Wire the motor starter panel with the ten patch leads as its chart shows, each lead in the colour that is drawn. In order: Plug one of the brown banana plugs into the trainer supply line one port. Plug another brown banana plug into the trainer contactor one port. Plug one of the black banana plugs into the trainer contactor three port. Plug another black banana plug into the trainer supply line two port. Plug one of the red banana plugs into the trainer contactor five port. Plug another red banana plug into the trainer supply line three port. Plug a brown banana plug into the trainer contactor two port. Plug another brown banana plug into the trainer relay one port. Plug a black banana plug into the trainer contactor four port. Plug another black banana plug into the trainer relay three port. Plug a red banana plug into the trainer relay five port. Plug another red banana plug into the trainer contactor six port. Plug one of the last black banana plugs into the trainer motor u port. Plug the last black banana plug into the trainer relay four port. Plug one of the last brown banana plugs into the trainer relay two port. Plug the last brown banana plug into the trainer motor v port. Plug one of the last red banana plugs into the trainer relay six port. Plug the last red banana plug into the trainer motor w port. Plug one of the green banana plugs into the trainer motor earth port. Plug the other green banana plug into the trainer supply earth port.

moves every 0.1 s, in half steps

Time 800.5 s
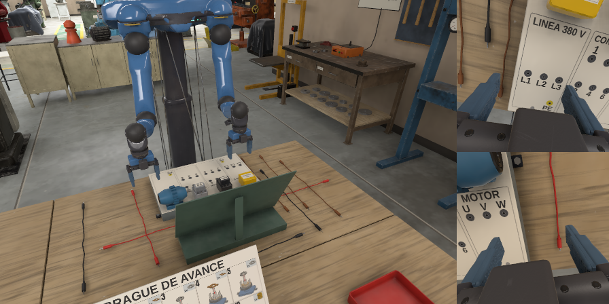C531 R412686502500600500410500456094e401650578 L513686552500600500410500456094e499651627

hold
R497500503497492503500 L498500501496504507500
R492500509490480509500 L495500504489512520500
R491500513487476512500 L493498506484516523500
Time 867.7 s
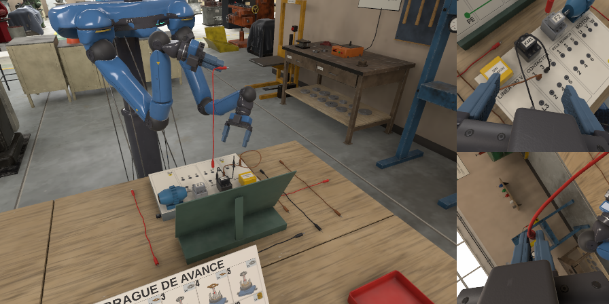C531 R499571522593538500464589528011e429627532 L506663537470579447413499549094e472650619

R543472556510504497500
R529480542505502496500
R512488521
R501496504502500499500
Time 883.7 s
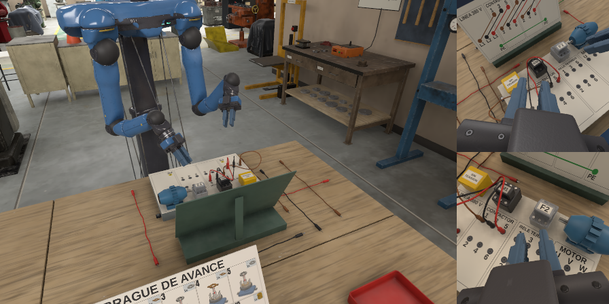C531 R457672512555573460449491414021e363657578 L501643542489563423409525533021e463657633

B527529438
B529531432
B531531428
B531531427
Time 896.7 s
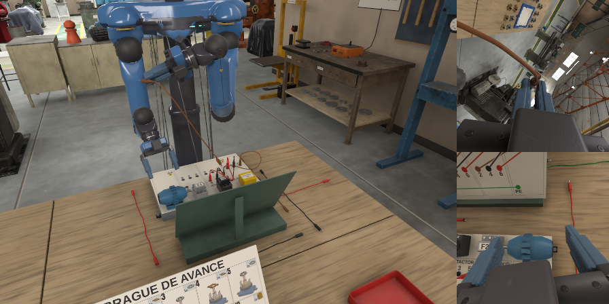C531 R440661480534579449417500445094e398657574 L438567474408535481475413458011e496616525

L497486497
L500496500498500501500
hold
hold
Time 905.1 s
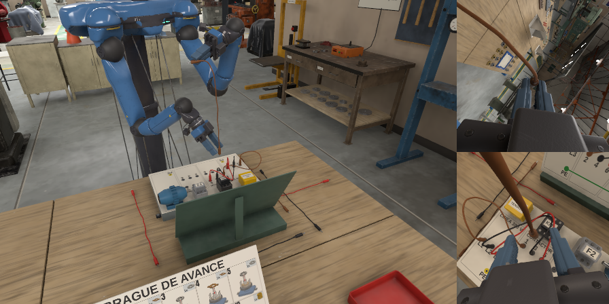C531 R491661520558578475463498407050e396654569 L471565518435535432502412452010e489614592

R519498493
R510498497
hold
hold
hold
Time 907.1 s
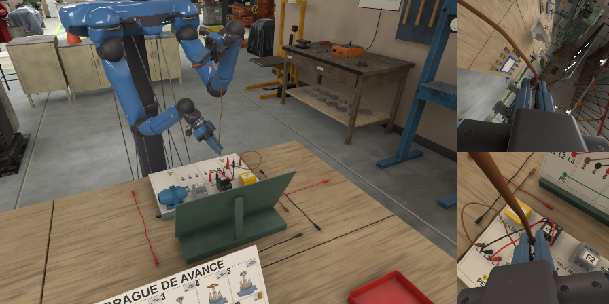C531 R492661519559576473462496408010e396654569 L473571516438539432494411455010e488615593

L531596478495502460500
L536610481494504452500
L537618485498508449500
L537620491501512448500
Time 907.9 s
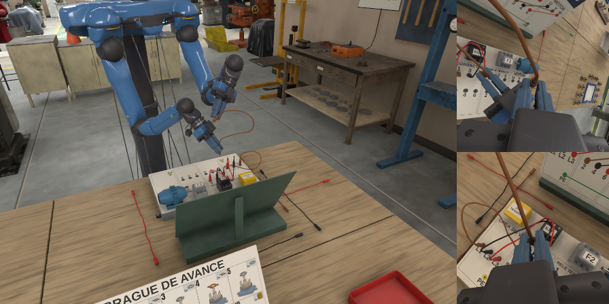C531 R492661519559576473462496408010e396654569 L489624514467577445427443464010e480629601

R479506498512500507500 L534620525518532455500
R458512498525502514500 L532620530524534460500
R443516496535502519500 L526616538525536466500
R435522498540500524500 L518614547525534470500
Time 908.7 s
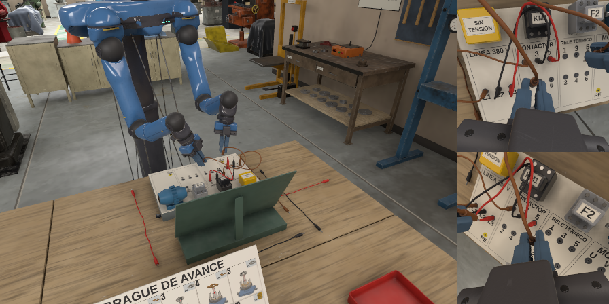C531 R473677517539591512460529413010e397653561 L493673536487596476402485491011e470644616

R495580504481502491500 L474588553476502488500
R496562507464502483500 L480580539463500486500
R495536510460500483500 L487558527460500484500
R492518509463500486500 L492534517461500482500
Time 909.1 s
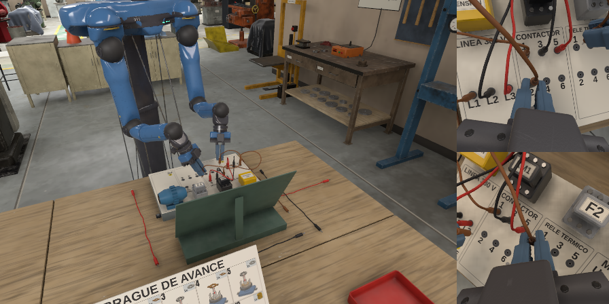C531 R471689518548587490461511408010e385657573 L489689544497587452400494495011e459655640

R493510504469500488500 L496518509466500485500
R495504504478498490500 L498510507474500489500
R498500501488498495500
R500500500 L501500502496498499500
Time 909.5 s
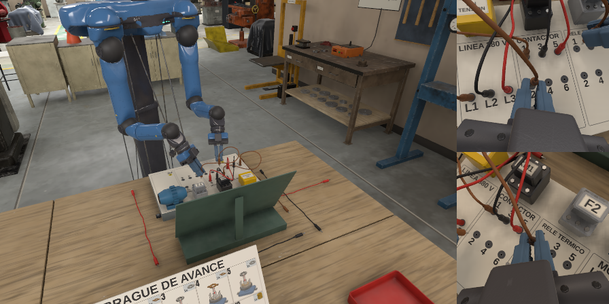C531 R470690519553582479463500407010e377658579 L489690546503579439400500495011e453657653

hold
L500500500500500500500
hold
hold
R496510499495500491500 L496512501
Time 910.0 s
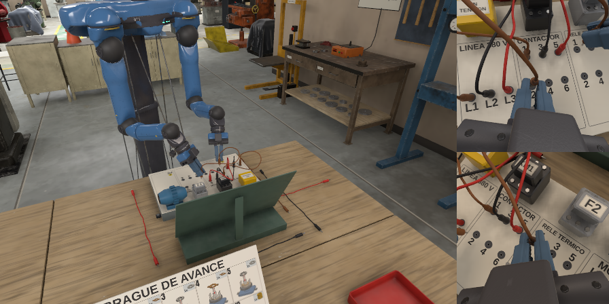C531 R470690519553582479463500407010e377658579 L489691546503579438400500495011e453657653

R494520500491500484500 L494522500
R494520500 L496522499
R498516501499500496500 L498518501
R500516500 L500516500
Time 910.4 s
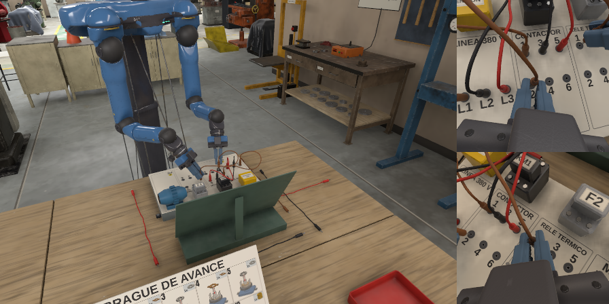C531 R470694519559577476463500407010e373658583 L488695546503579438400500495011e452657654

R500514500 L500514500
R500512500 L500512500
R500508500 L498508501
R500506500 L500506500
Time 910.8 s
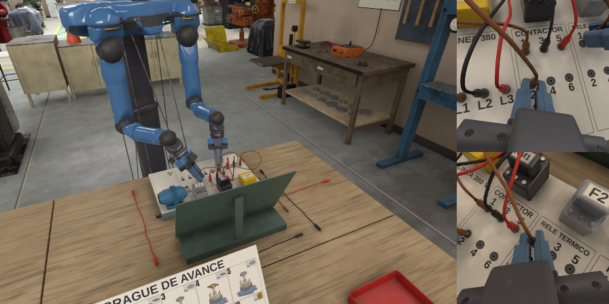C531 R470697519559577476463500407010e373657583 L488697546504578438400500495011e452657654

L500506500
hold
hold
R500514500 L500514500
R500522500 L500522500
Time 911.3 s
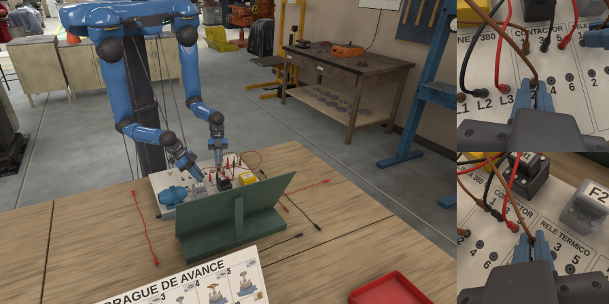C531 R470697519559577476463500407010e373658583 L488698546504578438400500495011e452657654

R500524500 L500524500
R500528500 L500528500
hold
hold
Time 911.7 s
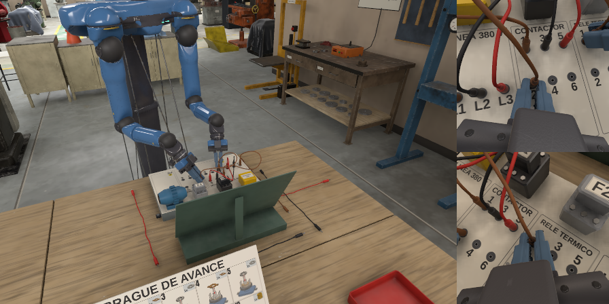C531 R470699519561576475462499407010e372657583 L488700546504577436400501494011e452657654

R500514500 L500512500
R500508500 L500508500
L500506500
R500506500
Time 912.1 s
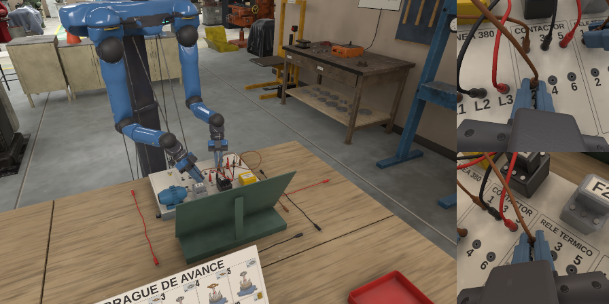C531 R470699519560576475463500407010e372658583 L488700546503578437400500495011e452657654

hold
hold
R500500500500500500500 L500500500500500500500
hold
hold
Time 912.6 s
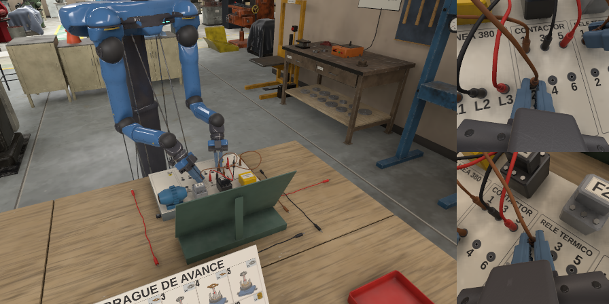C531 R470699519560576475462500407010e372658584 L488700546503578437400500495011e452658655

hold
R500500500500500500511 L500500500500500500510
hold
hold
hold
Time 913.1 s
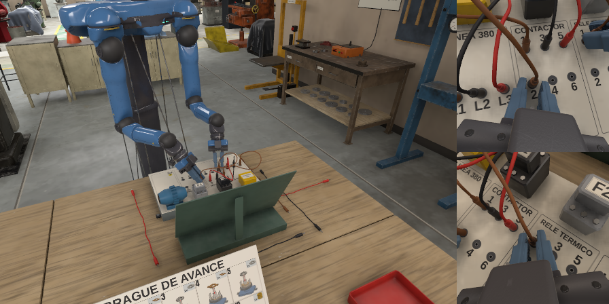C531 R470699519560576475462500407021e372658584 L488700546503578437400500495021e452657655

hold
hold
R496492501501500502500 L499490504502500499500
R485470506 L497468518
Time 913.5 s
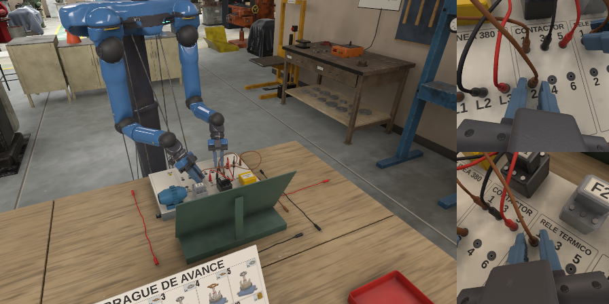C531 R469698519559577476463500407021e372658584 L488698546504578438400500495021e452657655

R469454522501500502500 L483454534502502499500
R452452543501496504500 L456454548
R443456548497494505500 L430462560501504498500
R440458522491500505500 L415474564501506498500
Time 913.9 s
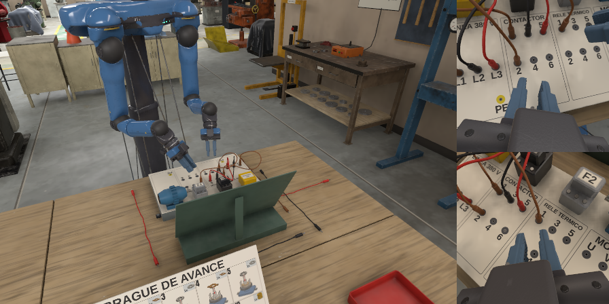C531 R458687527558578476465497407021e365657590 L477689558503579438400502497021e447657665

R449456488486508502500 L418472555497506497500
R466450454484512496500 L444446531493504498500
R482450439484514494500 L482422501491504498500
R488456443486512496500 L523414472491502498500
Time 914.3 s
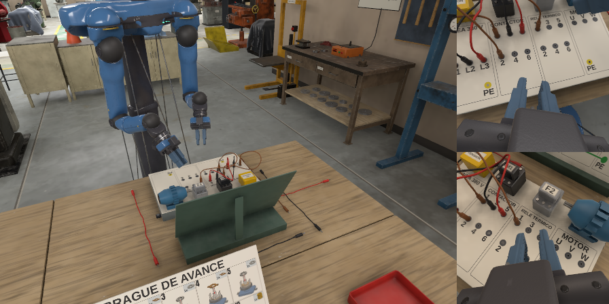C531 R451676518557573462456487411021e362656593 L468675563503575434400504500021e445656675

R490470459491510498500 L554412457489500497500
R496486478 L564412456489500497500
L564414463491500496500
L560422470493500496500
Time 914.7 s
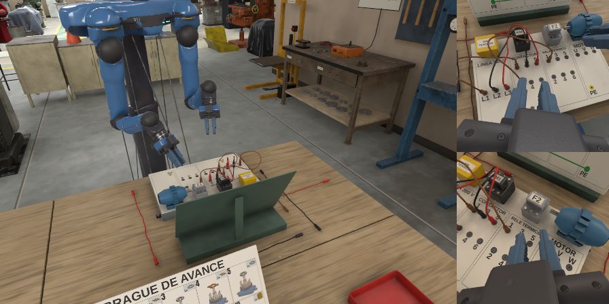C531 R450673513556572458453485413021e364656592 L482656554505570429400506499021e450658659

R499498502 L552432477493500496500
L538442481493502496500
R500500500 L525456486493502498500
L512478492
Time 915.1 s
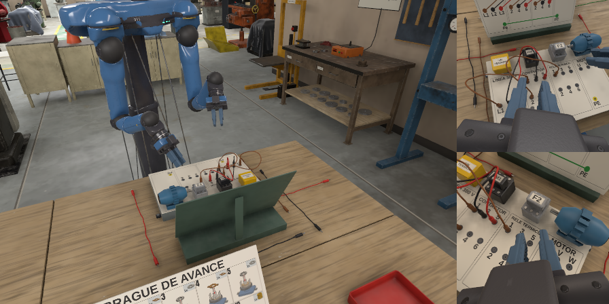C531 R450673513556572458453485413021e364656593 L490645550505566425400508500021e456657648

hold
L498500501
hold
hold
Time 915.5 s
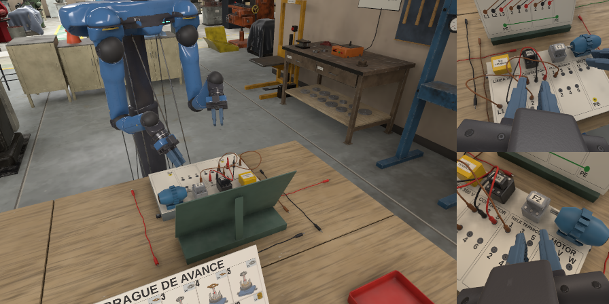C531 R450673513556572458453485413021e364656592 L489645550506566425400508500021e456657648

hold
R502500499
hold
hold
R500500500
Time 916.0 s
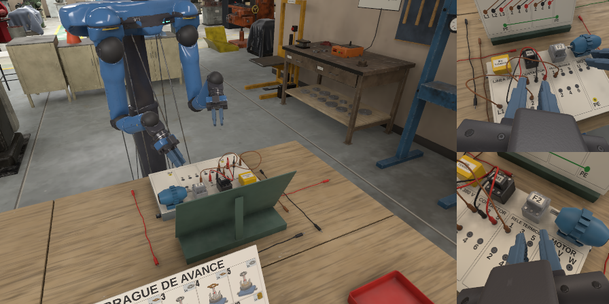C531 R450673513556572458453485413021e364656592 L490645550506566425400508500021e456657648

B503501495
B508502484
B514504471
B520506459
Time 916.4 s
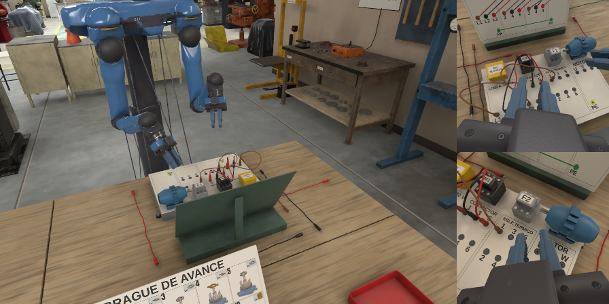C531 R446673508553572454448485416021e365656592 L487644542501566425401509506021e460657643

R503502497500500500500 B526507448
R503502497 B531508439
B534508433
B535509429
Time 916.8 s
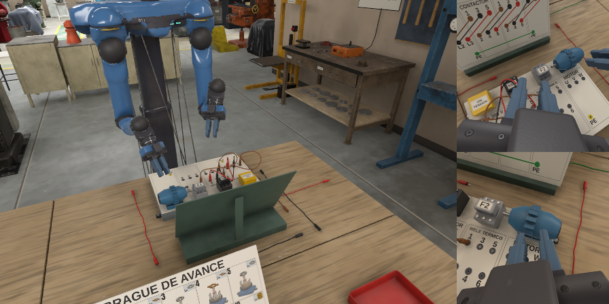C531 R434673494543572445432485428021e370656592 L481645519486566426404508525021e472657625

B535509427
B535508428
B534508432
B531508438
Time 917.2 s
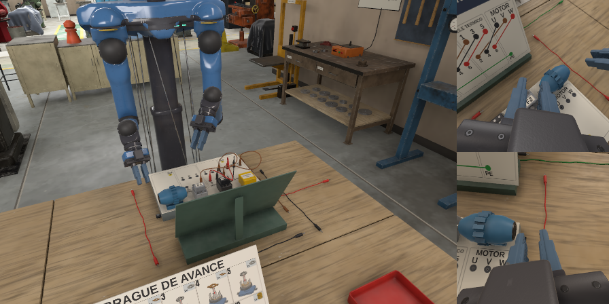C531 R416673481530572437418485444021e375656591 L467645495471566431411508546021e482657600

B526507446
B521505456
B515504468
B509503481
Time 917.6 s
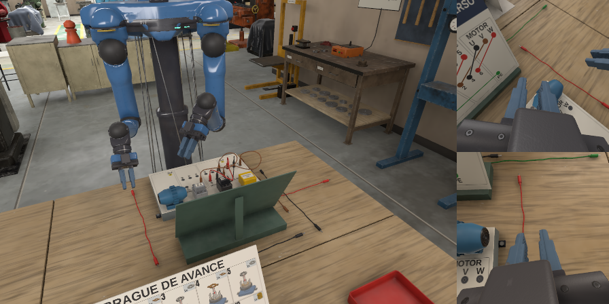C531 R404674475522572434412485455021e378656589 L458645483462566435418508556021e485657583

hold
hold
hold
hold
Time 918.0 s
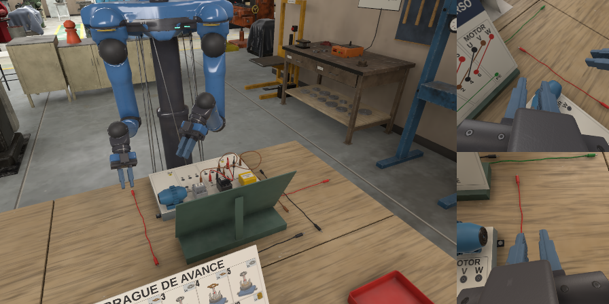C531 R404673476522571433412485455021e378656589 L457645483462566435418508557021e485657582

hold
hold
hold
hold
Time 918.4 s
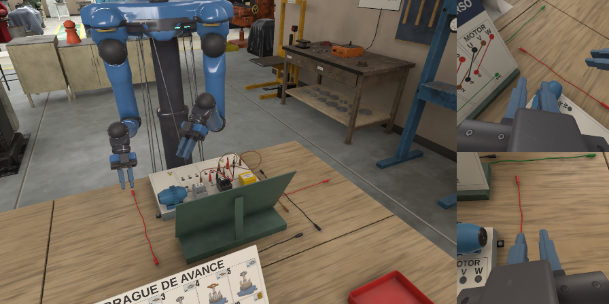C531 R404674475522572434412485455021e378656589 L457645483462566435418508557021e485657582

hold
R527472500509494495540 L521504500503486512515
R556448500520486490540 L543510498509470522500
R563442501522484489540 L559514495510458528500
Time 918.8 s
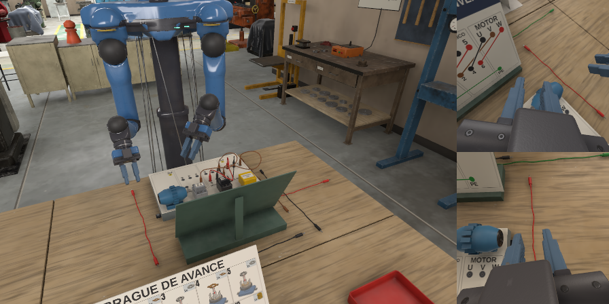C531 R411666475529576442414494449037e379657582 L463646483465565432410496543033e486657585

R554448499519486493540 L567516495511452532500
R532468501511492495540 L572516498512450536500
R509488502503498497536 L573514500511450536500
L571516502511450536500
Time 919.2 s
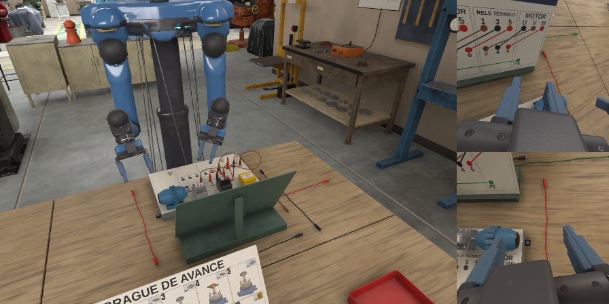C531 R417661475534579449417500445094e382658571 L480650482474563427406468505036e487657590

L573516502511448536500
L575518499509448537500
L577520499509450537500
L579520498509450539500
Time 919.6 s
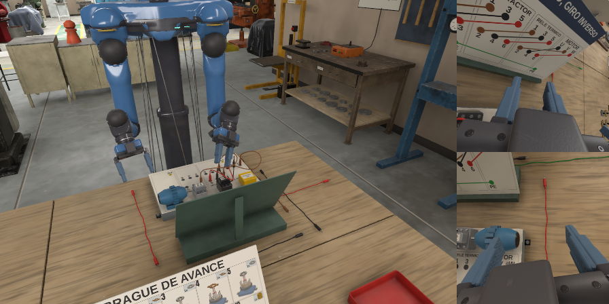C531 R417661475534579448417500444094e381658571 L496654482486563423425443468036e487658593

L581520499507448540500
L582520501505448538500
L580522502504450536500
L582524501505450538500
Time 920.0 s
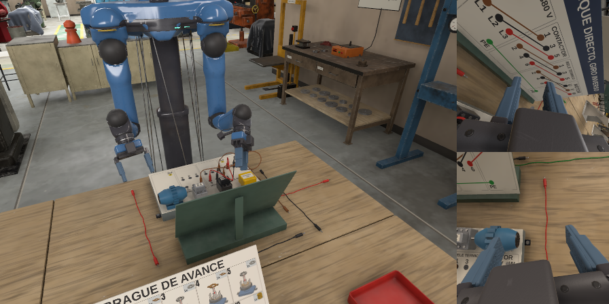C531 R417661476534579448417500444094e382658571 L515659482497563423463427442036e488658593

L584524501505450538500
L584526501503450539500
L584526501501448539500
L583526499500448537500
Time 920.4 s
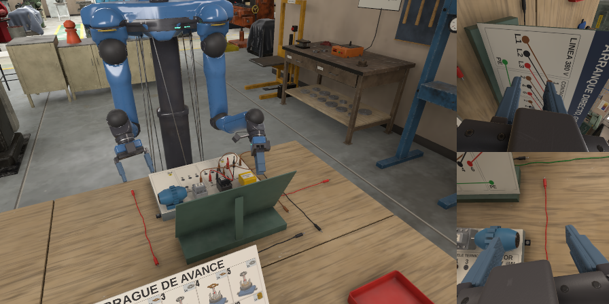C531 R417661475534579449417500444094e381658571 L533665482507565425511424435036e490657589

L581528499498450538500
L579528498497450538500
L574530495495450539500
L571532492493452540500
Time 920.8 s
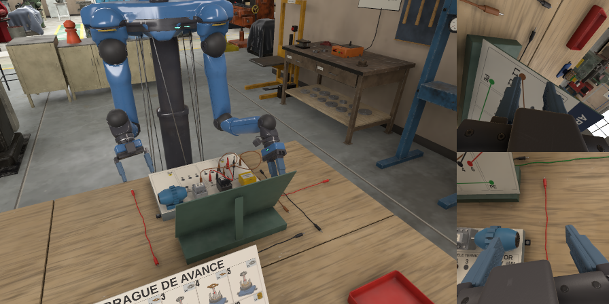C531 R417661475534579448417500444094e382658571 L551672481515567427556433451036e495657585

L569534493493452540500
L564534490491450540500
L561536487486450539500
L556538484484452538500
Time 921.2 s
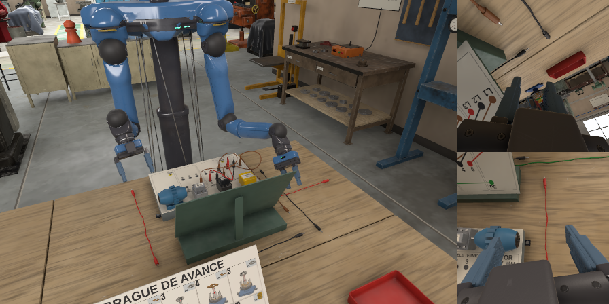C531 R417661475534579448417500444094e382658571 L565680478522566428587454483036e500655580

L549540484484452538500
L544544481482452539500
L540548480482454539500
L535550477481458535500
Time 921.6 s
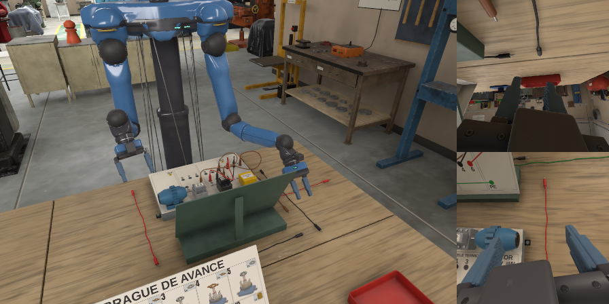C531 R417661475534579448417500444094e382658571 L575690473528564428596482521036e505653575

L527550478482462530500
L517544480486472523500
L510536485491482513500
L505520490495492506500
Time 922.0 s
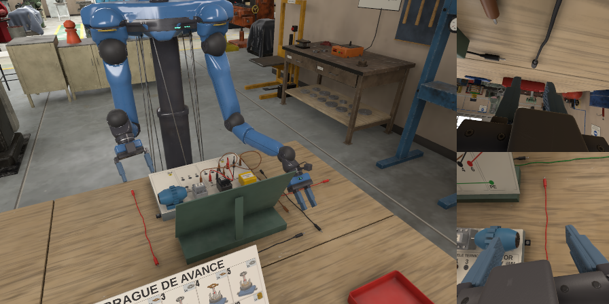C531 R417661475534579448417500444094e382658571 L579700469532562428592499540036e508652571

L499506498499498502500
hold
hold
L504506491
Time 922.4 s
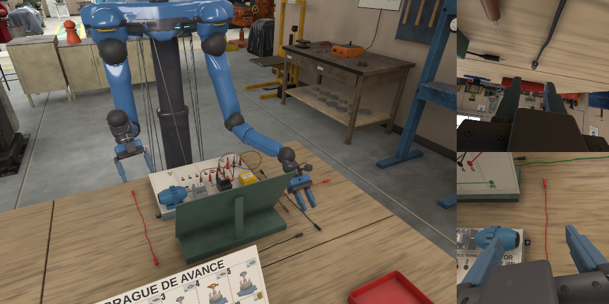C531 R417661476534579448417500444094e381658571 L579700469532562428592500540036e508651571

L511514480
L516524468500498500500
L519530459
L519530459
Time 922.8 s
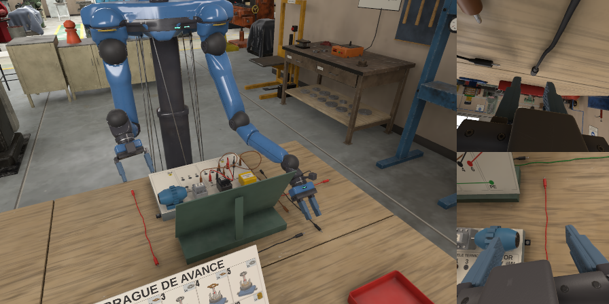C531 R417661475534579448417500444094e382658571 L583706461532562428591500541036e514647564

L517526466
L512518476
L508510485
L502508493
